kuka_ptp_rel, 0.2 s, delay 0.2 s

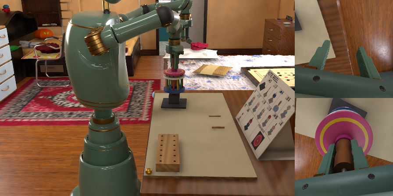R joints 117 -6 -112 87 137 -81 75, 399 89 240, 0 0 -100, 54 -84 0, 28. L joints 115 65 -97 96 142 -123 49, 466 389 334, 1 0 -100, 43 91 1, 52. Torso joints 361. Base. Camera 389 -1715 730, -7 93 -35, 100 7 -3

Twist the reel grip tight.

R: PTP_REL {A1 1.98, A2 -0.99, A3 -2.20, A4 -0.07, A5 1.94, A6 2.51, A7 10.19}
R: GRIP(0.0)
